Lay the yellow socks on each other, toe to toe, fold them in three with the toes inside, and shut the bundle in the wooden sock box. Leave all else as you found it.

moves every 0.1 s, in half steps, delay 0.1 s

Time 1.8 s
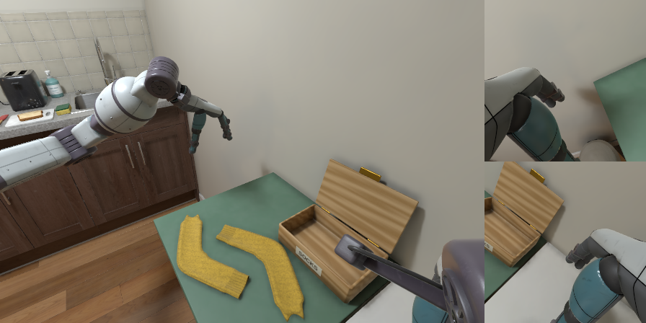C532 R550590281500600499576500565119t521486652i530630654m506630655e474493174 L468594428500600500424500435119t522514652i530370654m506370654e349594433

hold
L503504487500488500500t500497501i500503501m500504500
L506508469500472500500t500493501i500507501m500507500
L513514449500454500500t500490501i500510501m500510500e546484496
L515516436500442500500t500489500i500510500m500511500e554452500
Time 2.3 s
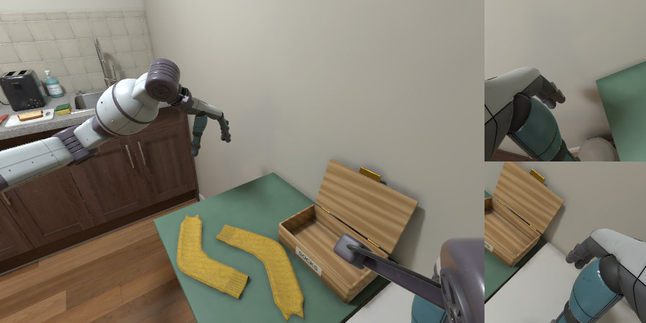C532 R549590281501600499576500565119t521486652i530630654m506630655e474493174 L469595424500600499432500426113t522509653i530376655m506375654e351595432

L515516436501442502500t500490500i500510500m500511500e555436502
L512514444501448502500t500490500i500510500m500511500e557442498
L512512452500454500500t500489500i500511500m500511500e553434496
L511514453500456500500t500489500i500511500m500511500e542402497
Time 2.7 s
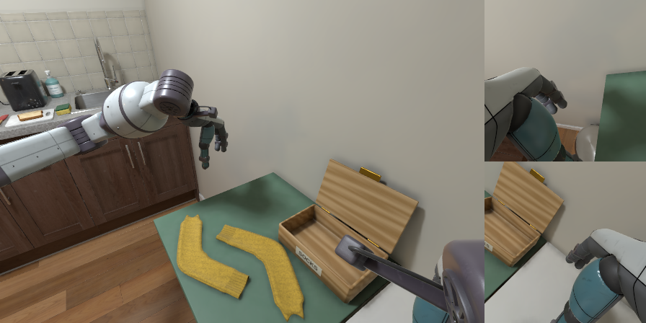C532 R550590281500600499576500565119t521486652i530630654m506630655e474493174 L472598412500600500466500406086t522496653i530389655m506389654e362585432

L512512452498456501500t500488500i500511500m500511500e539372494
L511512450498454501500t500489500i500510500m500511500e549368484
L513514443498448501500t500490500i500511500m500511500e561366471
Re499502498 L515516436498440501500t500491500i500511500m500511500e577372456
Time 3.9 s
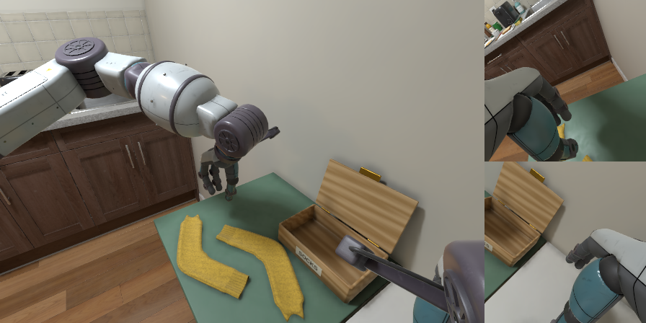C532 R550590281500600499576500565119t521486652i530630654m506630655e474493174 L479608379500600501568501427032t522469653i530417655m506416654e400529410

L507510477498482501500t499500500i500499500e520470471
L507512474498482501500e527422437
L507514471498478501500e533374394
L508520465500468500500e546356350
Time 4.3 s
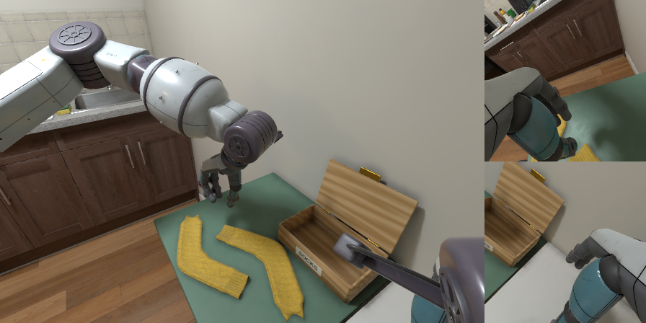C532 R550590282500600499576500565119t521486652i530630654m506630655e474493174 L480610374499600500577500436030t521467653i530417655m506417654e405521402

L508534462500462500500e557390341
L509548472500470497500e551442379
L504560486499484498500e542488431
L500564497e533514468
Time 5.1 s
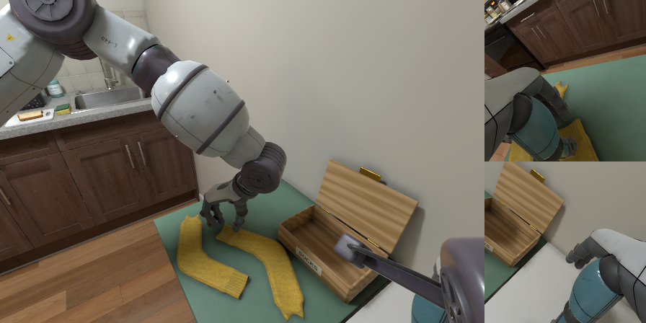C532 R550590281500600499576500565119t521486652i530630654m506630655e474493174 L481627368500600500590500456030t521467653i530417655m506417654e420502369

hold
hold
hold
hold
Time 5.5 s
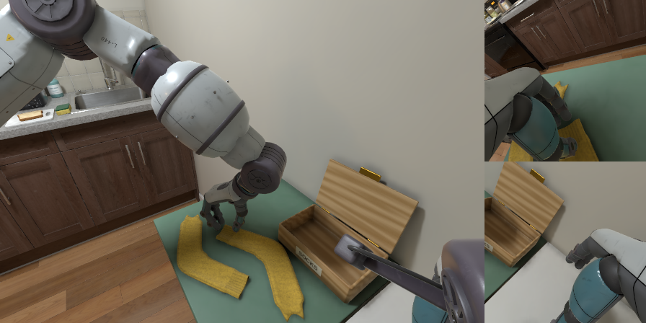C532 R550590281500600499576500565119t521486652i530630654m506630655e474493174 L482627368500600500590500456030t521467653i530417655m506417654e420502369

L499504498
L500510500
L500514500
L500512500e508504494
L500512500e507502492
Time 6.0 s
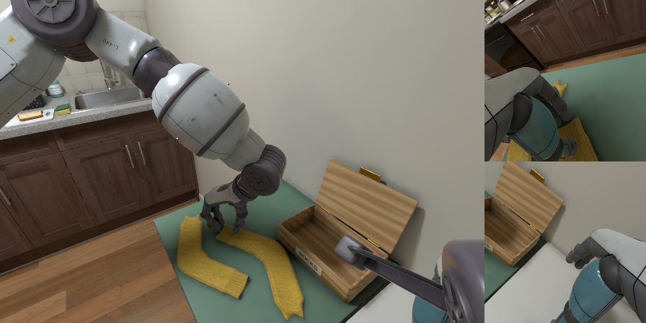C532 R549590281500600499576500565119t521486652i530630654m506630655e474493174 L481629368500600500590500456030t521467653i530417655m506417654e421503369

L500512500e509506492
L500512500
L500512500
L500512500
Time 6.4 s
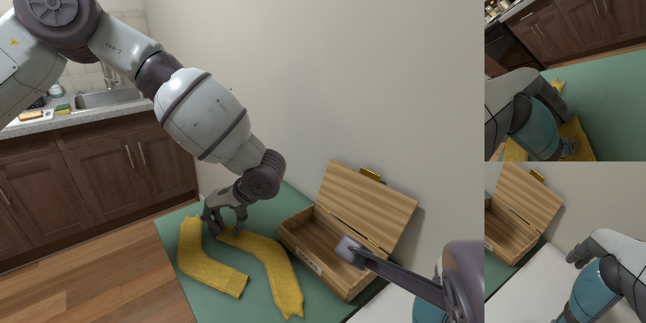C532 R550590281500600499576500565119t521486652i530630654m506630655e474493174 L481631368500600500590500456030t521467653i530417655m506417654e422504368

L500512500
L500500500
Lt501500500m500499501
hold
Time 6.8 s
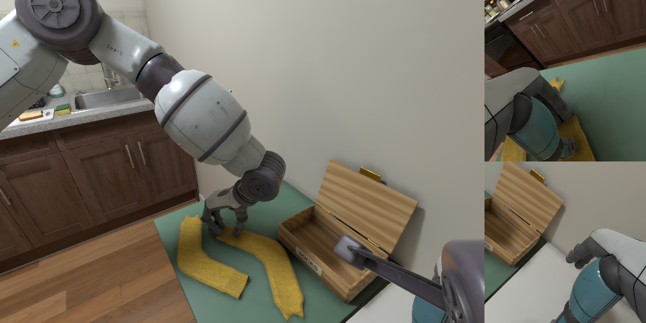C532 R549590281501600499576500565119t521486652i530630654m506630655e474493174 L481632368500600500590500456030t521467653i530417655m506417654e422504369

hold
hold
L500500500
hold
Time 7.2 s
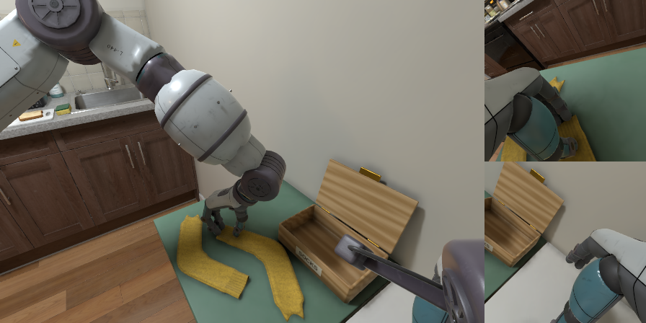C532 R549590281500600499576500565119t521486652i530630654m506630655e474493174 L481632368500600500590500456030t521467653i530417655m506416655e422504369

L500498500t500498500i500502500m500503500
L497490500t500496500i500505500m500505500
L494486499m500505500
L494494499t500496500i500505500m500505500
L496506501t500497500i500505500m500505500e504498492
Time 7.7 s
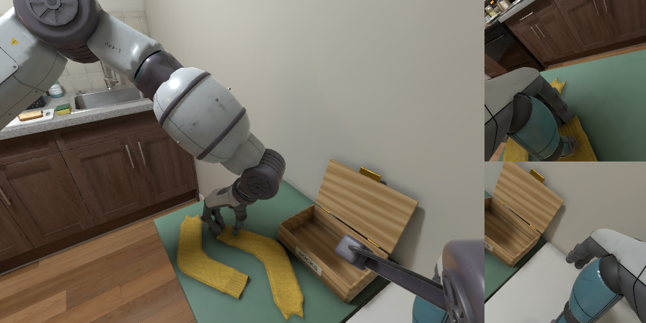C532 R550590281500600499576500565119t521486652i530630654m506630655e474493174 L481630368500600500590500456023t522464653i530421655m506421655e421503369

L498514501501500502500t500497500i500505500m500505500
L500514500t500497500i500505500m500505500
Lt500497500i500505500m500505500
Lt500496500i500505500m500505500
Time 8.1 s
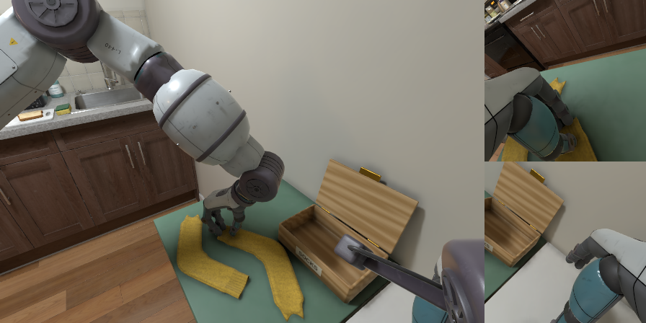C532 R550590281500600499576500565119t521486652i530630654m506630655e474493174 L480632368500600501590501456014t522461653i530427655m506427655e422503367

Li500506500m500505500
Lt499496500i500506500m500505500
Lt500496500i500506500m500505500
Lt500495500i500506499m500505500
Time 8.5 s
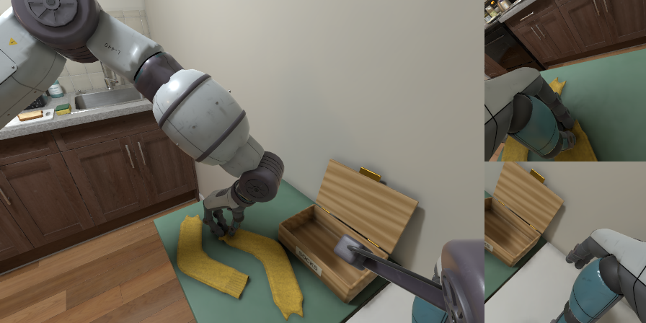C532 R549590281500600499576500565119t521486652i530630654m506630655e474493174 L480632368500600501590500456004t522458653i530433655m506433655e422503367

Lt500495500m500505500
Lt500495500
Lt501490497i500507497m500503498
Lt503476491i499517493m501507496
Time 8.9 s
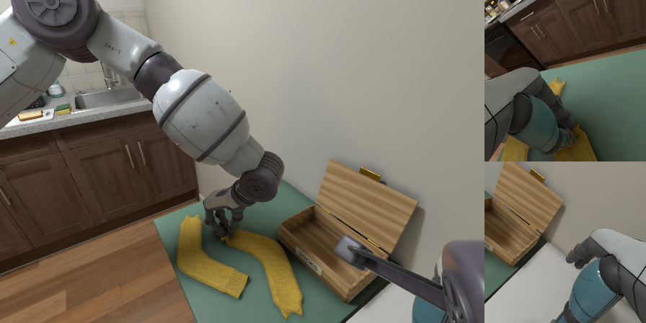C532 R549590281500600499576500565119t521486652i530630654m506630655e474493174 L480632368500600501590500456000t521455654i530437655m506438655e422503367

Lt505464483i498526488m501511493
Lt505462483i498527488m501511494
Lt505463483
hold
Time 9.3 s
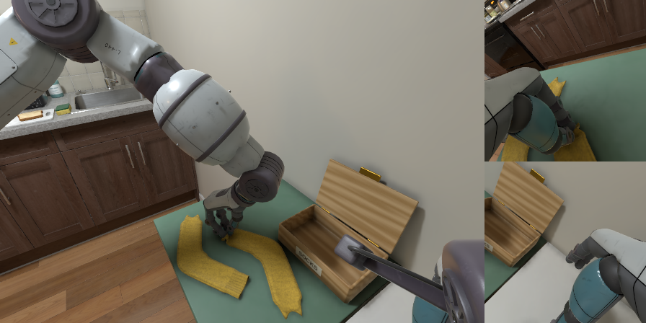C532 R549590281500600499576500565119t521486652i530630654m506630655e474493174 L480632368500600500590500456000t521451653i530442653m506440654e422503368

L502498499
L509476492
L517450483e489484499
L522428477500502500500e483478498
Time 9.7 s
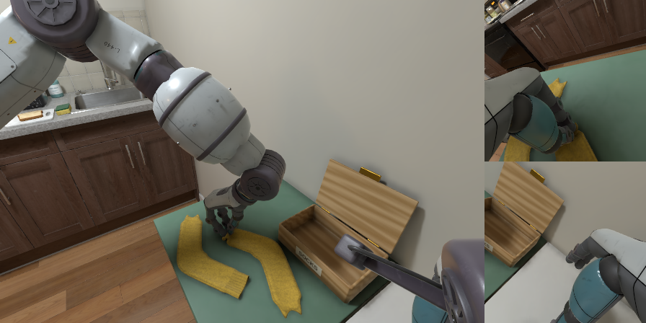C532 R550590281500600499576500565119t521486652i530630654m506630655e474493174 L481629367500600501590501456000t521451653i530441654m507440654e422503367

L524420476502504499500e482478499
L527408473502506499500e479476499
L532396469503510497500m500512494e478476502
L535386464505512496500e481480502
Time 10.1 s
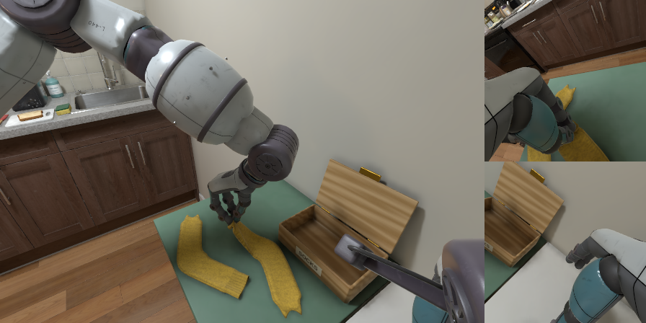C532 R550590281500600499576500565119t521486652i530630654m506630655e474493174 L487612362501600502588500453000t521451653i530441654m507439654e419498367

L537380460506514495500e482486507
L537376460506518495500e487498516
L534378462508524494500e488502520
L526382469508532491500e479482506
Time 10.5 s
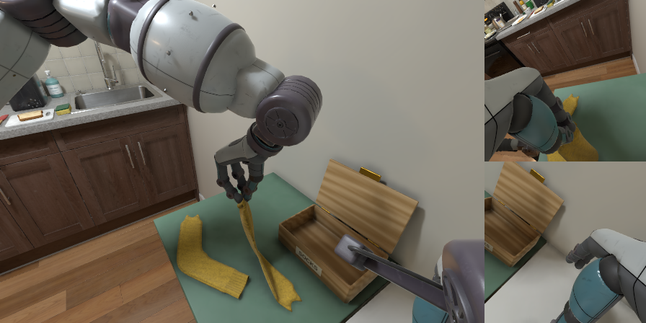C532 R550590281500600499576500565119t521486652i530630654m506630655e474493174 L494587354504600505582499443000t520451653i530442654m506440654e415495368

L518388475508540491500
L503398482507548489500e452460508
L490412490507558489500e441476542
L475428504506568488500e425490576
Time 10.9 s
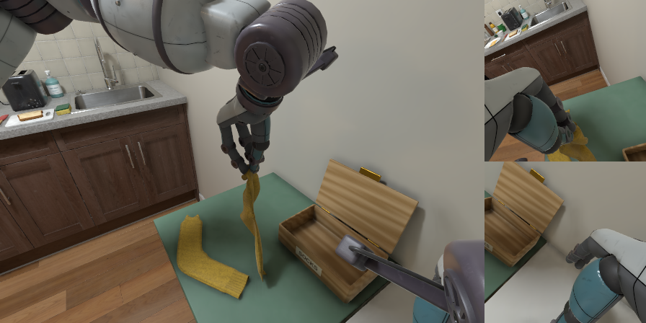C532 R550590281500600499576500565119t521486652i530630654m506630655e474493174 L497565349513599508562498422000t520451653i530442654m506440654e409490369

L464442516504576489500e407498595
L452458526501584489500e386510610
L441468532500588490500e365520619
L435480537500590490500e354540625
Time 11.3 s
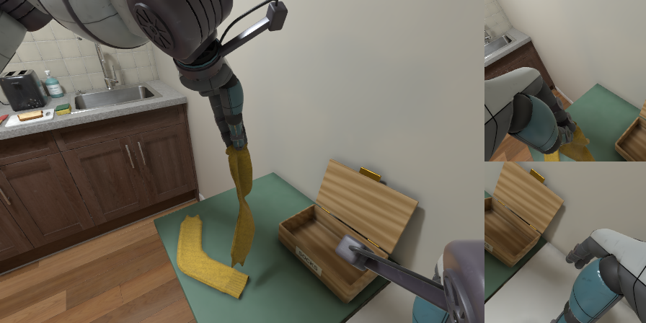C532 R550590281500600499576500565119t521486652i530630654m506630655e474493174 L490554352523597500511498401000t520451653i530442653m506440654e391489386

L433488541499590493500e350560623
L436496541498586494500e364598625
L439498542498584494500e375622616
L440502540496584495500e377626599
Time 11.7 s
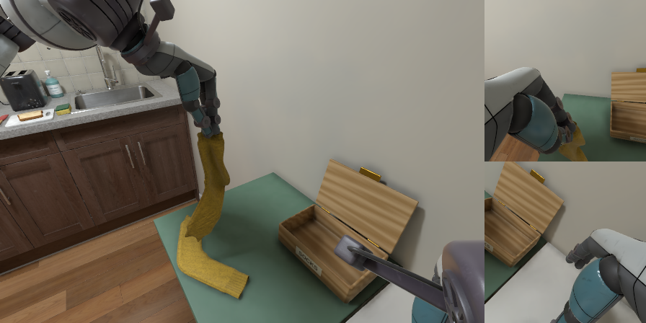C532 R549590281500600500576500565119t521486652i530630654m506630655e474493174 L477551359523596486452499412000t520451653i530442653m506440654e362500411

L439504542496586495500e377618576
L437504540497586497500e386610559
L439504539497586497500e407600541
L445506537496584498500e430590531
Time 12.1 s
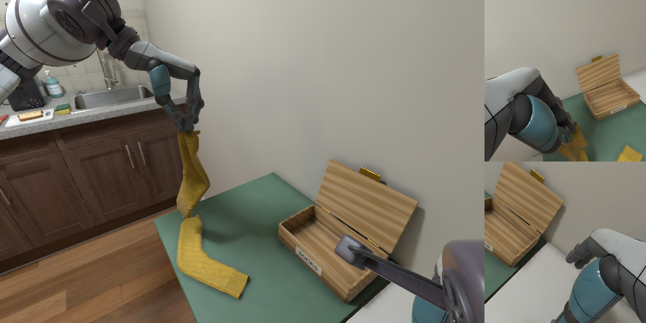C532 R549590281500600499576500565119t521486652i530630654m506630655e474493174 L464552366513596475411500455000t520451652i530442653m506440654e338524427

L448508537496582501500e452578523
L448508537496582501500e475568517
L445510534497582503500e494562515
L447510533497582503500e510552512
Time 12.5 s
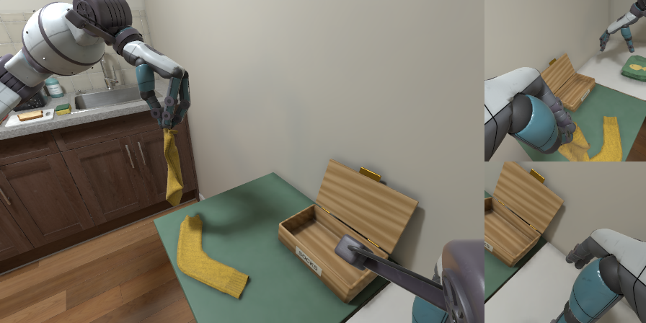C532 R550590281500600499576500565119t521486652i530630654m506630655e474493174 L452553374498596472401501511000t520451652i530442653m506440654e327539432

L453508528497576503500e523538510
L459508523495566504500e526528507
L467506516498552504500
L474506513498540504500
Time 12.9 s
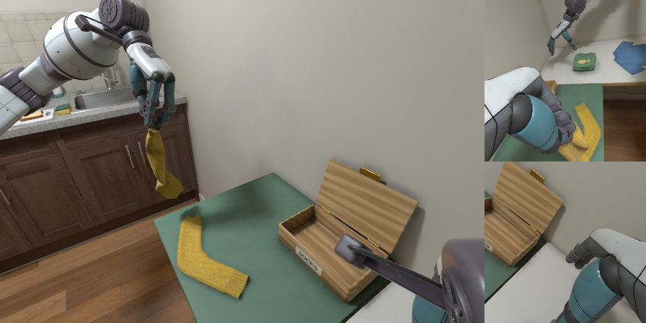C532 R550590281500600499576500565119t521486652i530630654m506630655e474493174 L442554379485596476418501557000t520451652i530442653m506440654e329548434

L482502509498528504500
L489502506498518504500
hold
L500500500500504503500
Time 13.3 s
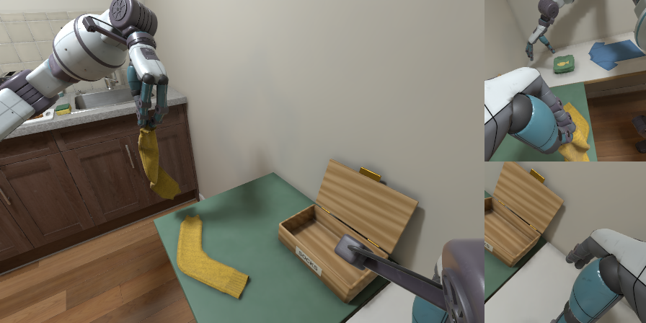C532 R550590281500600499576500565119t521486652i530630654m506630655e474493174 L438555381480596479429501570000t519451652i530442653m506440654e332550434

hold
hold
hold
hold
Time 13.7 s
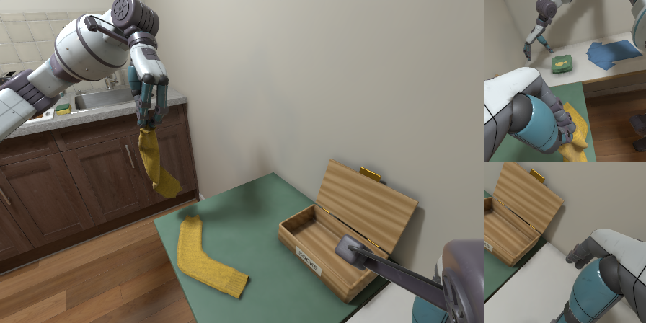C532 R550590281500600499576500565119t521486652i530630654m506630655e474493174 L438555381479595479430500571000t519451652i530442653m506440654e333550434

hold
hold
hold
hold
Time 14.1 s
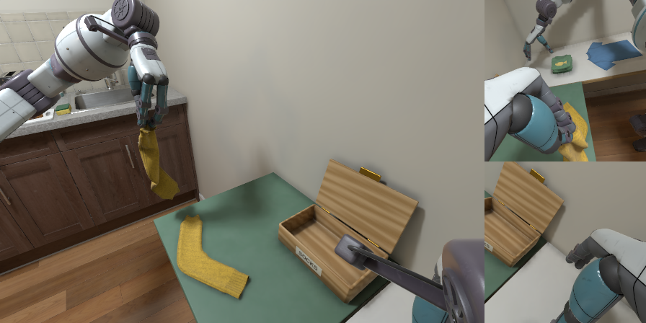C532 R550590281500600499576500565119t521486652i530630654m506630655e474493174 L438555381479595479430500571000t519451652i530442653m506440654e333550434

hold
hold
hold
hold
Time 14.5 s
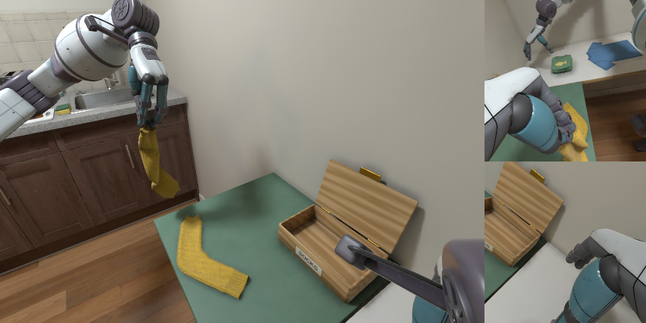C532 R550590281500600499576500565119t521486652i530630654m506630655e474493174 L438555381479595479430500571000t519451652i530442653m506440654e333550434

hold
hold
hold
hold
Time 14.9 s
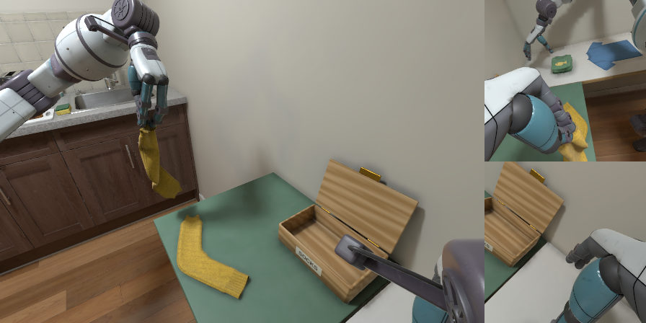C532 R550590281500600499576500565119t521486652i530630654m506630655e474493174 L438555381479595479430500571000t519451652i530442653m506440654e333550434

hold
hold
hold
L503504487500516500500
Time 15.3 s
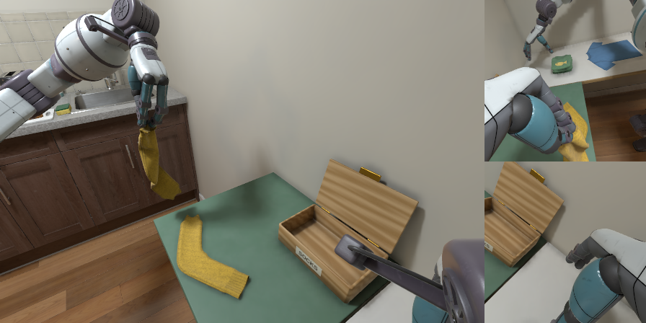C532 R550590281500600499576500565119t521486652i530630654m506630655e474493174 L438555381479595479430500571000t519451652i530442653m506440654e333550434

L504506476500532500500
L508508468500542500500e558500499
L509506470501540502500e559494496
L506506469500540503500e560494495
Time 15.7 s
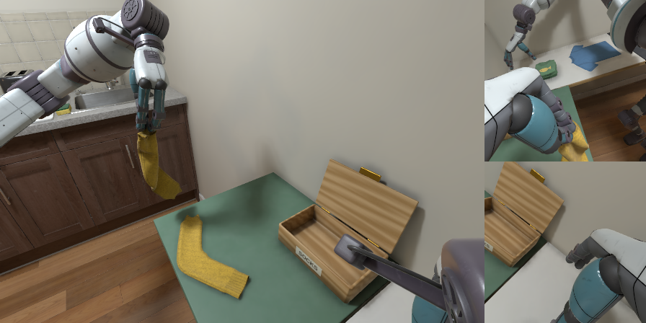C532 R550590281500600499576500565119t521486652i530630654m506630655e474493174 L439556377475595484446500584000t519451652i530442653m506440654e340551434

L505506471500538503500
L504502473500536500500
L505506478500530500500
L503504485500520500500
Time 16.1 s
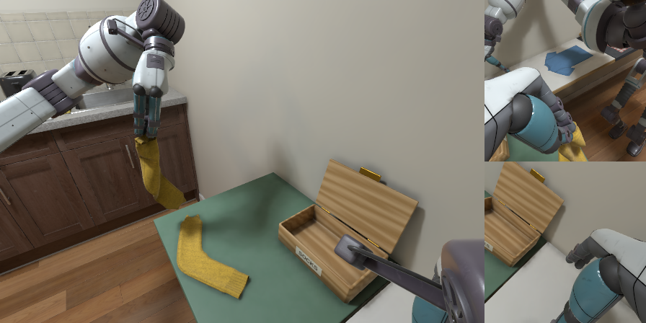C532 R550590281500600499576500565119t521486652i530630654m506630655e474492174 L439557372471595491470500595000t519451652i530442653m506439654e352550433

L501502489498512501500
hold
hold
hold
